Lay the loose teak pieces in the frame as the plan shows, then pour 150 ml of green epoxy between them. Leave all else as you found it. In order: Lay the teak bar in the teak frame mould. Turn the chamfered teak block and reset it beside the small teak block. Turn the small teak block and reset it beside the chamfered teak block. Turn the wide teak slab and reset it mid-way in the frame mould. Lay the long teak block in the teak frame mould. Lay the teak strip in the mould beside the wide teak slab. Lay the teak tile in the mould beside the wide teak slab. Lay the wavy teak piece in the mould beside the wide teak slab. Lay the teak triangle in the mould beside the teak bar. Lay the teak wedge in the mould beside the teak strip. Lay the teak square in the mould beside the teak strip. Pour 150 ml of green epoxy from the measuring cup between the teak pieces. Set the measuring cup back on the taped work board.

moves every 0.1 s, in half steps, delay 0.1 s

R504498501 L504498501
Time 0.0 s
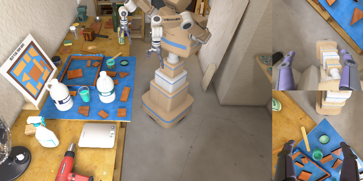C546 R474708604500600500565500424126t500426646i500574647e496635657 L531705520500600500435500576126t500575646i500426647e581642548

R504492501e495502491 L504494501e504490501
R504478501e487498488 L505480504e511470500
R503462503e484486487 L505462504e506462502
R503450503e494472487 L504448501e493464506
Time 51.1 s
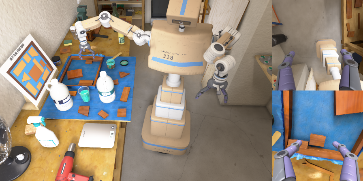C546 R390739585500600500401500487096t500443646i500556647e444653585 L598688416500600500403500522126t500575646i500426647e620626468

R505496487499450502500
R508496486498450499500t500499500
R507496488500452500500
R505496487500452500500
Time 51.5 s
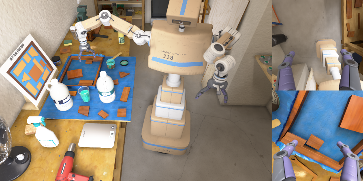C546 R391738582500600500415500448112t500435646i500564647e444650584 L598688416500600500403500522126t500575646i500426647e620626468

R506496485500450500500
R504496484500450500500
R505498487500452500500
R505498487498452499500
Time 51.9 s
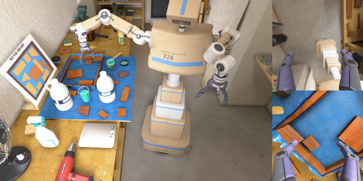C546 R391738579500600501436500423112t500435646i500564647e444648583 L598688416500600500403500522126t500575646i500426647e620626468

R505496487497450501500
R505496487499450502500
R506498485500450500500
R506498485500452500500
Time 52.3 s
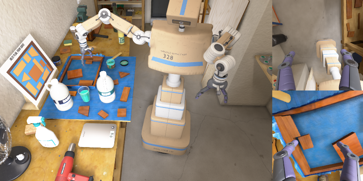C546 R392738575500600500472500404112t500435646i500564647e444645581 L598688416500600500403500522126t500575646i500426647e620626468

R505498487500452500500
R505496487500452500500
R505498487499452502500
R504498491499460502500
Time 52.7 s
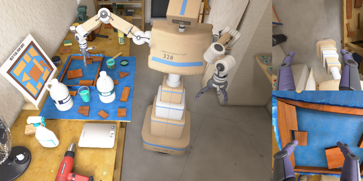C546 R392739572500600500508500400112t500435646i500564647e444643579 L597688416500600500403500522126t500575646i500426647e620626468

R505498493500470500500
R504498495500482500500
R503498499500490500500
hold
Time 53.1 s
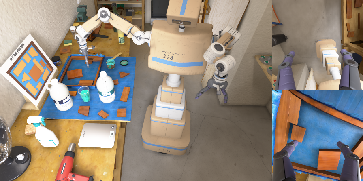C546 R393739570500600500528500404112t500435646i500564647e444642578 L598688416500600500403500522126t500575646i500426647e620626468

hold
hold
B506496500
B515489499
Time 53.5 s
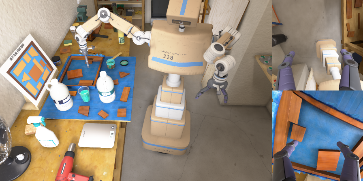C546 R392738570500600500529500404112t500435646i500564647e444642577 L597688416500600500403500522126t500575646i500426647e619626467

B525482498
B533476497
B538472497
R503496499 B541471497
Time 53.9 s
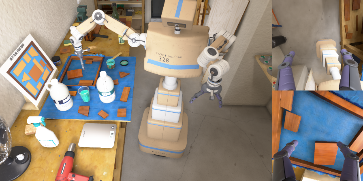C546 R380739560500600500528500404112t500435646i500564647e431643567 L583688404500600500403500523126t500575646i500426647e606626457

B539472498
B535475498
B528480498
B519487498
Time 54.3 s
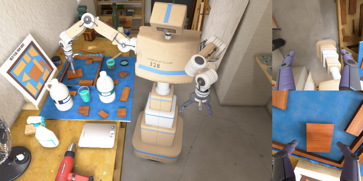C546 R366739549500600500527500404112t500435646i500564647e418642557 L569688391500600501403500524126t500575646i500426647e592626444

R507496505 B509494499
hold
hold
hold
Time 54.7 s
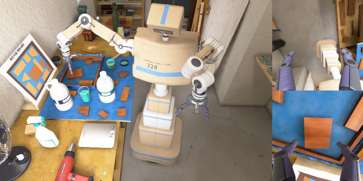C546 R365738548500600500527500404112t500435646i500564647e417642555 L567687390500600500403500524126t500575646i500426647e591625442

hold
hold
hold
hold
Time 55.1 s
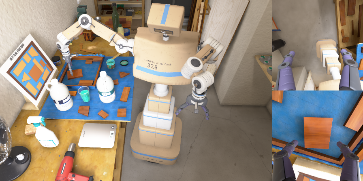C546 R364739548500600500527500404112t500435646i500564647e416642555 L567688390500600500403500524126t500575646i500426647e590626442

R503520503
R501544503500498500500
R501550503
R501542503
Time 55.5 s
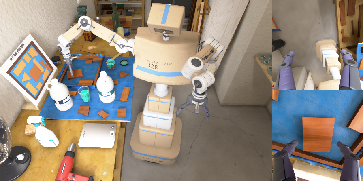C546 R364746548500600500528500404112t500435646i500564647e414647555 L567688390500600500403500524126t500575646i500426647e590626442

R504528501
R504516501
hold
hold
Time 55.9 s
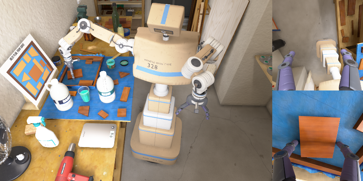C546 R364751548500600500528500404112t500435646i500564647e413650555 L567688390500600500403500524126t500575646i500426647e590626442

hold
Rt500506500i500496500
hold
Ri500496500
Rt500502500i500496500
Ri500496500
Rt500502500i500496500
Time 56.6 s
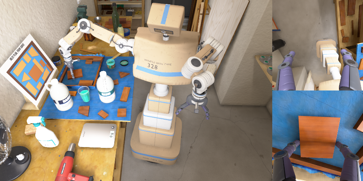C546 R364751548500600500528500404099t500442646i500557647e413650555 L567688390500600500403500524126t500575646i500426647e590626442

Rt500503500i500496500
Rt500503500i500495500
Rt500501500i500496500
Rt500507501i500487501
Rt500514501i500478500
Rt500517501i500475500
R504492501t500519500i500474499
R504482501
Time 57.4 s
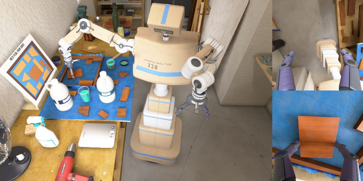C546 R364751548500600500528500404093t500444646i500553647e413649555 L567688390500600500403500524126t500575646i500426647e590626442

R502468501
R502456501
R504454501498506499500
R504464501498518499500
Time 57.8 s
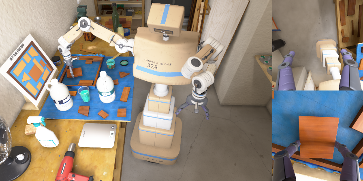C546 R364745548500600500527500404093t500444646i500554647e415645555 L567688390500600500403500524126t500575646i500426647e590626442

R503470503500532500500
R503470503500542500500
R504466501500548500500
R507464503500550500500
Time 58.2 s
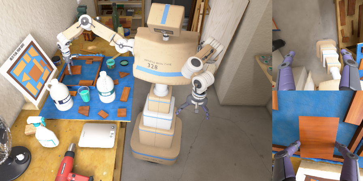C546 R364738548500600500503500400093t500444646i500554647e416643556 L567688390500600500403500524126t500575646i500426647e590626442

R513468505500550500500
R522476509500550500500
R527484513500550500500
R533490515498550499500
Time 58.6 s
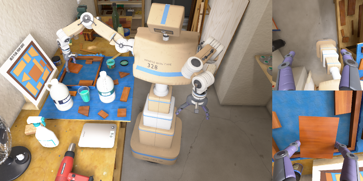C546 R367733549500600500466500406093t500444646i500554647e420642561 L567688390500600500403500524126t500575646i500426647e590626442

R533492513498548499500
R533494513500550500500
R533496513500550500500
R533498515500550500500
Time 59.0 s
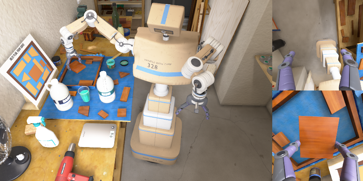C546 R374732552499600500434499425093t500444646i500554647e425642568 L567688390500600500403500524126t500575646i500426647e590626442

R533498515501548498500
R533498515499550497500
R532502513498550499500
R532506513500550500500
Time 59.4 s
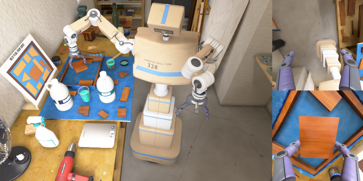C546 R380733555500600500411500454093t500444646i500554647e429644574 L567688390500600500403500524126t500575646i500426647e590626442

R530512512501548498500
R523516512500548500500
R520516510500544500500
R517514507500536500500
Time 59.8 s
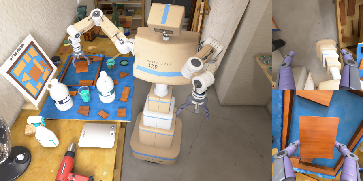C546 R385737557500600500401500488093t500444646i500554647e432647578 L567688390500600500403500524126t500575646i500426647e590626442

R513508505500526500500
R509502504500514500500
R506498502500506500500
hold
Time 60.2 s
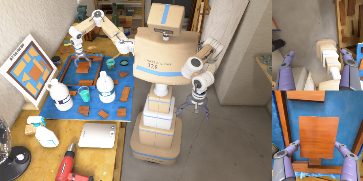C546 R387739558500600500400500505093t500444646i500554647e432648580 L567688390500600500403500524126t500575646i500426647e590626442

hold
hold
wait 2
R501518503
R501540503
